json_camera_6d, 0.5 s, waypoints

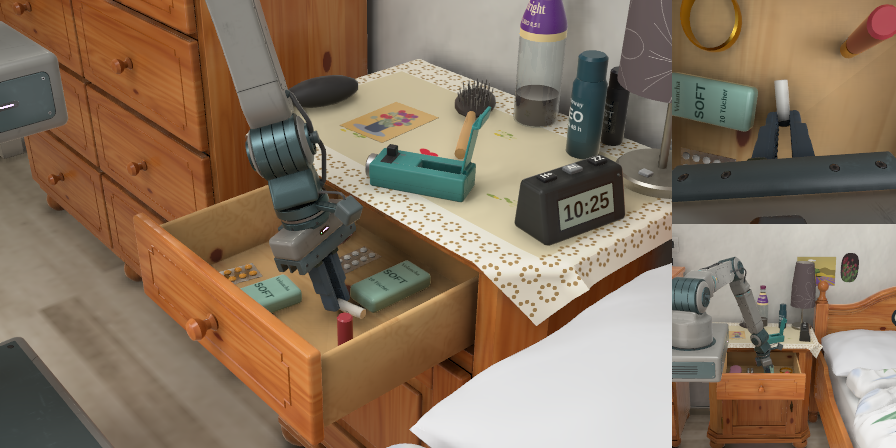R -1 97 1228, 30 86 42, -60 51 -62, 12. Camera 734, -2 -86 -50
{"arm": {"position": [-0.001, 0.097, 1.228], "rotation": [0.743, 0.071, -0.666, -0.600, 0.511, -0.615], "gripper": 0.012}}

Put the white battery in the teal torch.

{"arm": {"position": [-0.015, 0.034, 1.164], "rotation": [0.292, 0.318, -0.902, -0.940, 0.270, -0.209], "gripper": 0.000}}
